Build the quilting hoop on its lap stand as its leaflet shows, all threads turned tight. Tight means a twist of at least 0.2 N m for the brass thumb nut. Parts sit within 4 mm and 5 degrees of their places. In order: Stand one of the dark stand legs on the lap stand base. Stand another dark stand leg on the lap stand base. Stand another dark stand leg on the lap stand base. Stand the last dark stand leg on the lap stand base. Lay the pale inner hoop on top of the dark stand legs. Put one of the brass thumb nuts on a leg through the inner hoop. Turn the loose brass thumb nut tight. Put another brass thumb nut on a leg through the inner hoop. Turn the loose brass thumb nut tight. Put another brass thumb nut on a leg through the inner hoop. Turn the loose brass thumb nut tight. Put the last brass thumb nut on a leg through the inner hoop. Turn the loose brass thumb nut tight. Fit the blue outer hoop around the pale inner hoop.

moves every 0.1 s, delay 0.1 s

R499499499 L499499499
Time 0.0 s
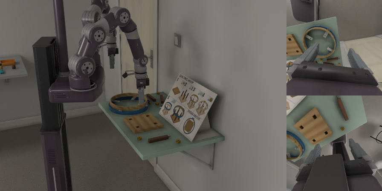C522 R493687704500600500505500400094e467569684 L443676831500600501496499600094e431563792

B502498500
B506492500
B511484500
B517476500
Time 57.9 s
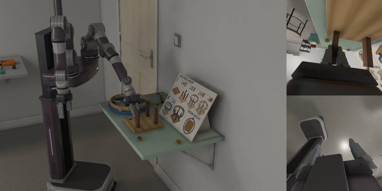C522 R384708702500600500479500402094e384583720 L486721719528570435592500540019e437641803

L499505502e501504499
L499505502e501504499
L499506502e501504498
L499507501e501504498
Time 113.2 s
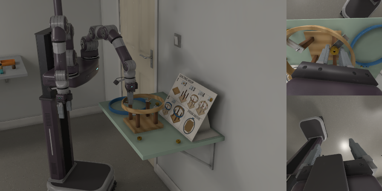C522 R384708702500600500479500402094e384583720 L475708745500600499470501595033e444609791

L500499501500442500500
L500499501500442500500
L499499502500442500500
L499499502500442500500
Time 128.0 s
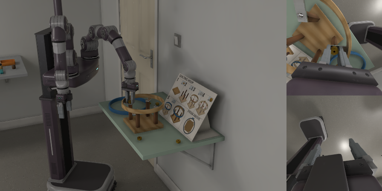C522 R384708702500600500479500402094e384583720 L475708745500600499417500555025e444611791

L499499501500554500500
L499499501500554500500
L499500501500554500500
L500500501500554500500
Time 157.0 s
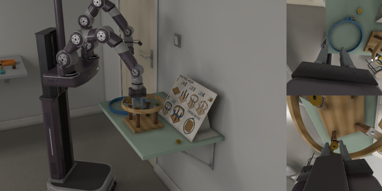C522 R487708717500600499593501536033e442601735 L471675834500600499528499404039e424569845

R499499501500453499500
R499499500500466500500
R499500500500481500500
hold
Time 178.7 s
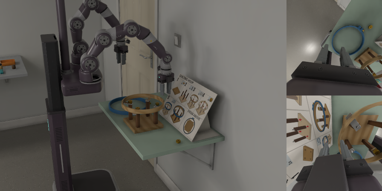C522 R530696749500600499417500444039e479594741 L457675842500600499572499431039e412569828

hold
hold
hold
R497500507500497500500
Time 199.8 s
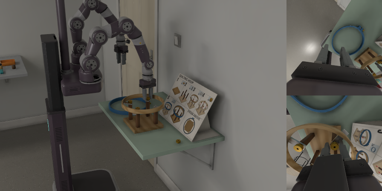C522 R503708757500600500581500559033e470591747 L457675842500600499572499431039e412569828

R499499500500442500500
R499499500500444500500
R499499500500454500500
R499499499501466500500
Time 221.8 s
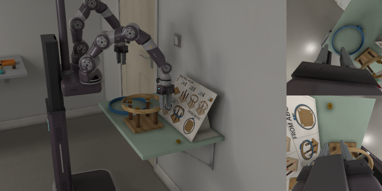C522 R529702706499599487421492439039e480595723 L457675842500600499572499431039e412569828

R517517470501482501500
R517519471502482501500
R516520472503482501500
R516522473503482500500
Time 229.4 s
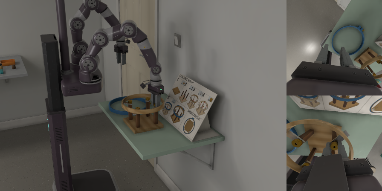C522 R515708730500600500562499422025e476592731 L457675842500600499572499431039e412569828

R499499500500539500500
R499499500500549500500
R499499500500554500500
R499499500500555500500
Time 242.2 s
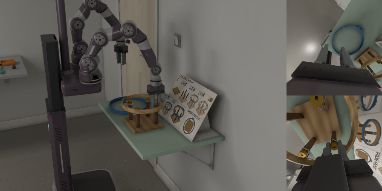C522 R515708730501600499598499520025e476593731 L457675842500600499572499431039e412569828

R499499500500558500500
R498499500500558500500
R498499500500558500500
R498499500500558500500
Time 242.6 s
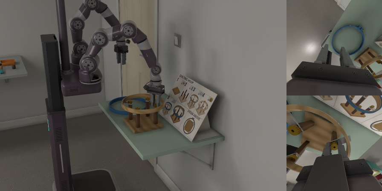C522 R515708730501600499581499441025e476593731 L458675842500600499572499431039e412569828

R498499500501559500500
R498499500501559500500
R499499500501558500500
R499499500501558500500
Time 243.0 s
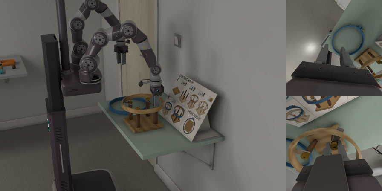C522 R515708730501600499499499400025e476593731 L458675842500600499572499431039e412569828

R499499500501558500500
R499499500501558500500
R499499500501558500500
R499499500500558500500
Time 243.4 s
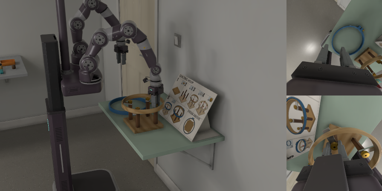C522 R515708730501600499433500426025e476593731 L457675842500600499572499431039e412569828

R499499501500558500500
R499499501500558500500
R499499500501558500500
R499500500501558500500
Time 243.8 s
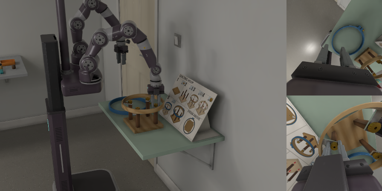C522 R515708730501600499400501501025e476593731 L457675841500600499572499431039e412569828

R499500500500559500500
R499500501500559500500
R499500500500556500500
R499499500500546500500
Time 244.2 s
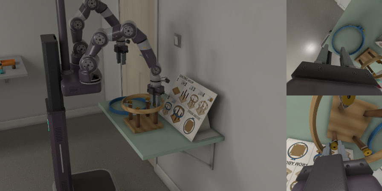C522 R515708730501600500434501575025e476593731 L457675842500600499572499431039e412569828

R499499500500532500510
R499499500500507500508
R499499500500483500500
R499499500500461500500
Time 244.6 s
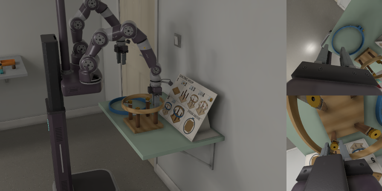C522 R515708730501600499473501596033e476593731 L458675842500600499572499431039e412569828

R499499500500448500500
R499499500500443500500
R499499500500442500500
R499499500500442500500
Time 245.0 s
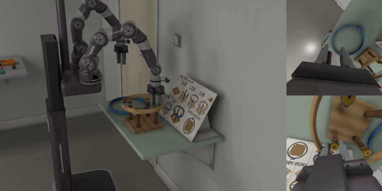C522 R515708730501600499419501559033e476593731 L457675842500600499572499431039e412569828

R499499500500442500500
R499499500500442500500
R499499500500442500500
R499499500500442500500
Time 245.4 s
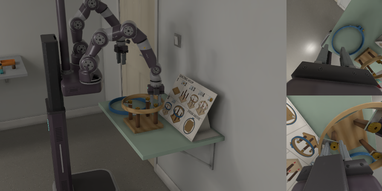C522 R515708730501600499405500469033e476593731 L457675842500600499572499431039e412569828

R499500500500442500500
R499500500500442500500
R499499500500442500500
R499499500500442500500
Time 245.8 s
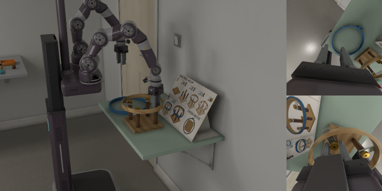C522 R515709730501600500450500414033e476593731 L457675842500600499572499431039e412569828

R499499500500442500500
R499499500500442500500
R499499500500442500500
R499499500500442500500
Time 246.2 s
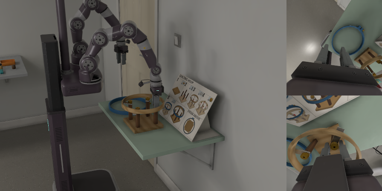C522 R515708730500600500530500405033e476593731 L457675842500600499572499431039e412569828

R499499500500441500500
R499499500500441500500
R498499500500442499500
R498499500500442499500
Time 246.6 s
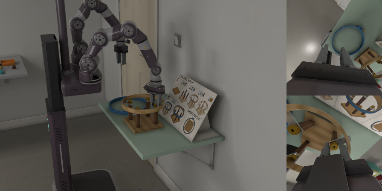C522 R515708730500600500591500459033e476594730 L457675842500600499572499431039e412569828

R499499500500442500500
R500499500499442500500
R499499500500442500500
R498499500500442500500
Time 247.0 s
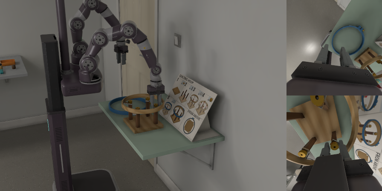C522 R515708730500600500591500540033e476593731 L457675842500600499572499431039e412569828

R499499500500444499500
R499499500500454499500
R499499500500466500500
R499499500500481500500
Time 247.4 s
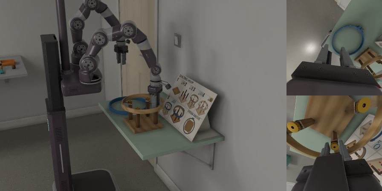C522 R515708730501600499537500593033e476593731 L457675842500600499572499431039e412569828

hold
hold
hold
R499499500500512500467
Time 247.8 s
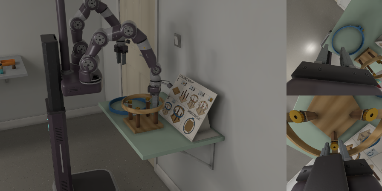C522 R515708730501600499521500598033e476593731 L457675842500600499572499431039e412569828

R499499500500526500500
R499500500500540500500
R499500500500551500500
R499500500500557500500
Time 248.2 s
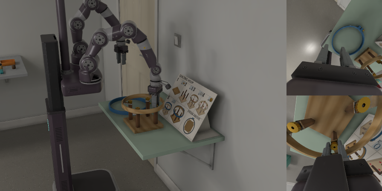C522 R515708730500600499552500586025e476593731 L457675842500600499572499431039e412569828

R499500500500558500500
R499500500500558500500
R499500500500558500500
R499500500500558500500
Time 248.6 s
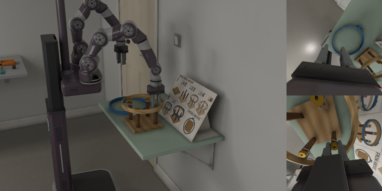C522 R515708730501600499600500510025e476593731 L457675842500600499572499431039e412569828

R498500500500558500500
R498500500500559500500
R498500500500559500500
R498500500501558500500
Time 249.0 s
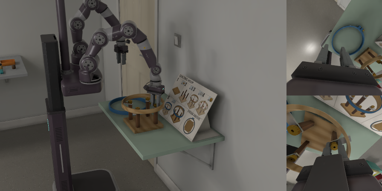C522 R515708730501600499580499441025e476593731 L458675842500600499572499431039e412569828

R498500500501558500500
R499500500501558500500
R499500500501558500500
R499500500501558501500
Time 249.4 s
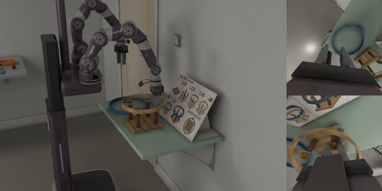C522 R515708730501600499510499400025e476593731 L457675842500600499572499431039e412569828

R499500500501558500500
R499500500500558500500
R499500500500559500500
R499500500500559500500
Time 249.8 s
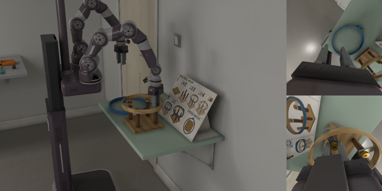C522 R515708730501600500433500426025e476593731 L457675842500600499572499431039e412569828

R499500500500558500500
R499500500500558500500
R499500500500558500500
R499500500500558500500
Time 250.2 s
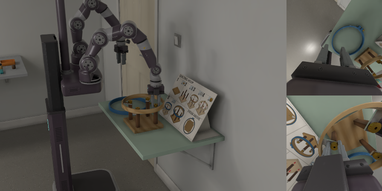C522 R515708730501600500400501501025e476593731 L457675842500600499572499431039e412569828

R499500500500558500500
R499500500500558500500
R499500500500557500500
R499500500500547500500
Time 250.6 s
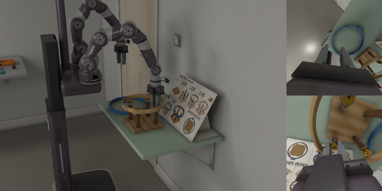C522 R515709730501600499433501575025e476593731 L457675842500600499572499431039e412569828

R499500500500532500510
R500500500500507500508
R500500500500483500500
R499499500500461500500
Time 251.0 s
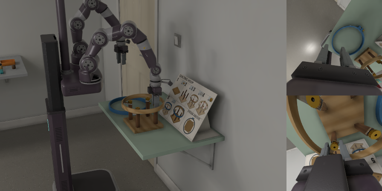C522 R515709730501600499469501595033e476594731 L458675842500600499572499431039e412569828

R499498500500448500500
R499499500500443500500
R499499500500442500500
R499499500500442500500
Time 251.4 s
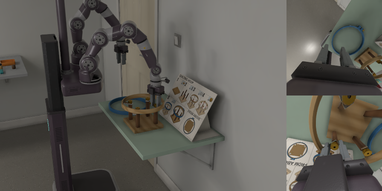C522 R515709730501600499419501559033e476594731 L457675842500600499572499431039e412569828

R499499500500442500500
R499499500500442500500
R499499500500442500500
R499499500500442500500
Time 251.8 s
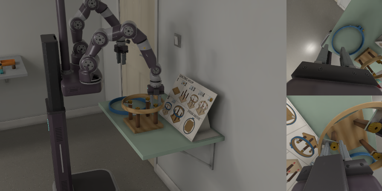C522 R515709730501600499402501480033e476594731 L457675842500600499572499431039e412569828

R499499500500442500500
R499499500500442500500
R499499500500442500500
R499499500500442500500
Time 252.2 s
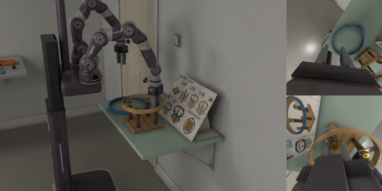C522 R515709730501600500449500414033e476593731 L457675842500600499572499431039e412569828

R499499500500442500500
R499499500500442500500
R499499500500441500500
R499499500499441500500
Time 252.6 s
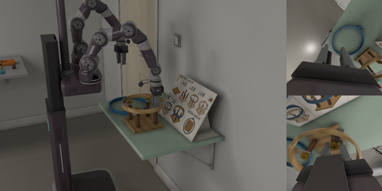C522 R515709730501600500530500405033e476593731 L457675842500600499572499431039e412569828

R499500500499442500500
R499500500500442500500
R499499500500442500500
R499499500500442500500
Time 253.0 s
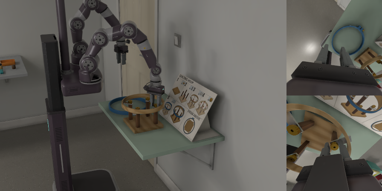C522 R515709730500600500591500459033e476594731 L457675842500600499572499431039e412569828

R499499500500442500500
R499499500500442500500
R499499500500442499500
R499499500500442499500
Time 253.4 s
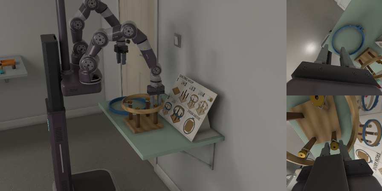C522 R515709730500600499591500540033e476594731 L457675842500600499572499431039e412569828

R499499500500444500500
R499499500500454500500
R499499500500466500500
R499499500500481500500
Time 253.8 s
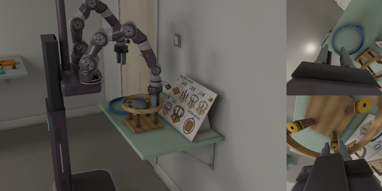C522 R515709730500600499537500593033e476594731 L457675842500600499572499431039e412569828

hold
hold
hold
R499499500500512500467
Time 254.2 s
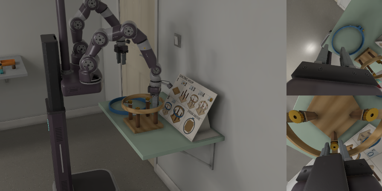C522 R515709730500600499521500598033e476594731 L457675842500600499572499431039e412569828

R499499500500525500500
R499499500500538500500
R499499500500547500500
R499499500500552500500
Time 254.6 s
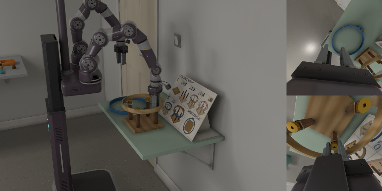C522 R515709730500600500550500586025e476594731 L457675842500600499572499431039e412569828

R499499500500553500500
R499499500500553500500
R499499500500552500500
R499499500500552500500
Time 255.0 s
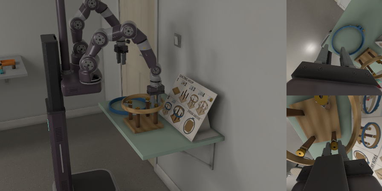C522 R515709730501600500598499519025e476594731 L457675842500600499572499431039e412569828

R499499500500553501500
R499499500500553501500
R499499500500553500500
R499499500500553500500
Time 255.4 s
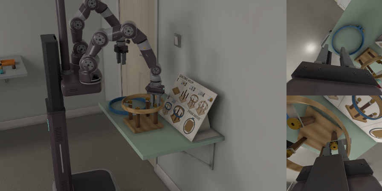C522 R515709730501600499589499455025e476594731 L457675842500600499572499431039e412569828

R499499500500552500500
R499499500500552500500
R499499500501553500500
R499499500501553500500
